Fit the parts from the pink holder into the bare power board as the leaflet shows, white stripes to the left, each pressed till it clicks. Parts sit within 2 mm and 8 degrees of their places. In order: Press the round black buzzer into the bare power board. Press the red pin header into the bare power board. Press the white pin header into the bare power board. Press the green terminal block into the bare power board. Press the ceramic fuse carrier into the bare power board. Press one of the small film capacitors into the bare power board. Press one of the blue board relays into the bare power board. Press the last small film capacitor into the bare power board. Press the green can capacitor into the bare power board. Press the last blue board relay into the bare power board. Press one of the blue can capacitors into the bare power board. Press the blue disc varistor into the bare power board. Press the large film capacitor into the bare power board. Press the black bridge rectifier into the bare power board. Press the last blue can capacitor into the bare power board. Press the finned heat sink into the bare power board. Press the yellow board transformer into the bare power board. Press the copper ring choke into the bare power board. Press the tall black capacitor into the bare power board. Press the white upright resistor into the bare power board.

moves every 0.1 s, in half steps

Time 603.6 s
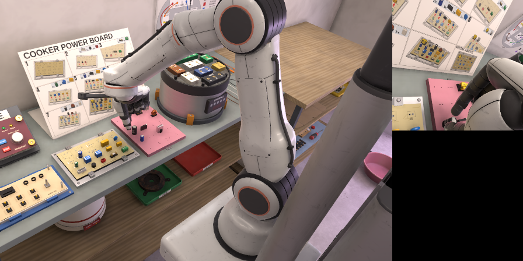C540 R466678467512599507485495599003t521549676i522584678m509562604r486557593l470556583e531546384

R544498536502438494500t500501500i500499500m500500502r500500501l500500501
R541498533504442495500t500502499i500498499m500500499r500500499l501500500
R536500529504450495500t500500501i500500501m500500501r500500501l501500501
R528502521503462497500t500500501i500501500
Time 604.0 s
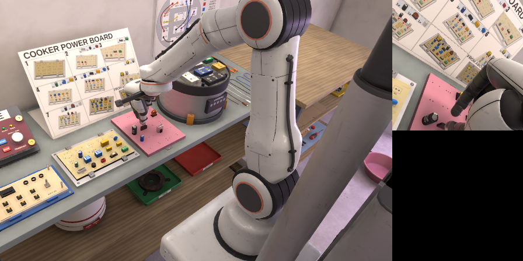C540 R475678475513598514444496583001t521550676i522583678m509562605r486557593l470556584e539544385

R517512513503478499500
R511522506502490501500
R504524501t500500499
R500516500
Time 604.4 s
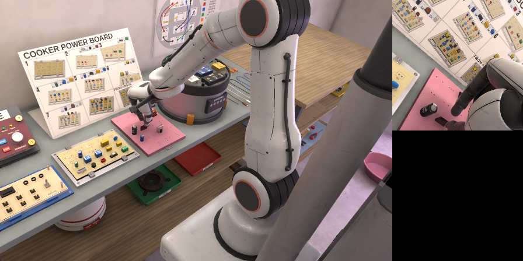C540 R477682477512598516435496576001t521550677i523583678m509562605r486557594l470556585e539545388

R498506499
hold
hold
R503498499500498500500
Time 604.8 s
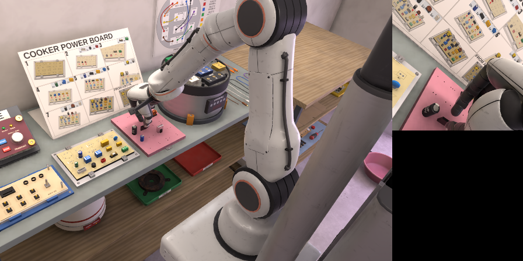C540 R477683477512598516435495576001t521550676i523583678m509562605r486557594l470556585e538545389

hold
hold
R500502500
R500506500
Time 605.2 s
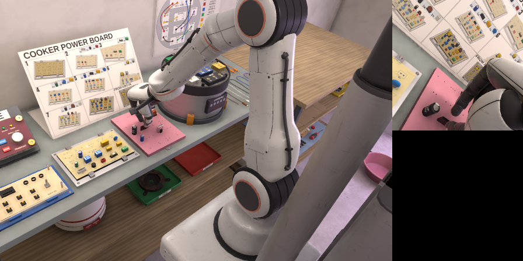C540 R477684477512598516435495576001t521550676i523583678m509562605r486557594l470556585e538545389

R502512501
R502514501
R501512498
R501508498
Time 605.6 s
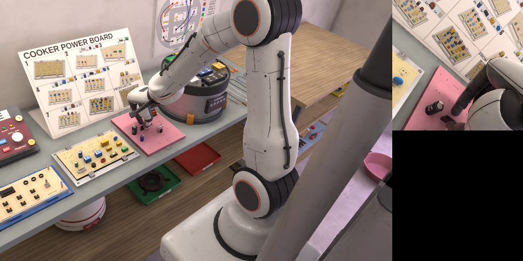C540 R477687477512598516435496576001t521550676i523583678m509562605r486557594l470556585e537546391

hold
hold
hold
Rt500502501i500499501
Rt500504501i500497501
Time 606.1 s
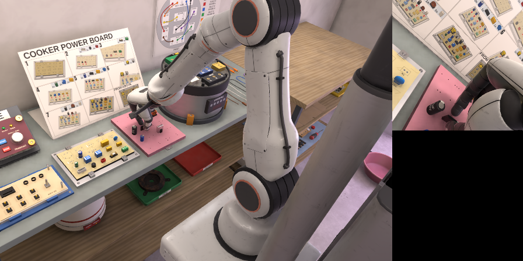C540 R477687477512598516435495576001t521550677i523583678m509562605r486557594l470556585e536546391

Rt500505500i500496500
Rt500506500i501494500
Rt500506500i501494500
Rt500503500i500497500
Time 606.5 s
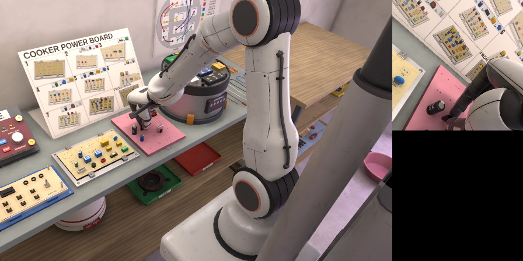C540 R477687477512598516435495576000t521556677i523578679m509562605r486557594l470556585e536546391

Rt501506497i501494497m500500499r500500499l500500499
Rt501512495i502488495m500499495r500500496l500500496
Rt502516493i503484493l501500496
Rm500500495r500500496l501501496
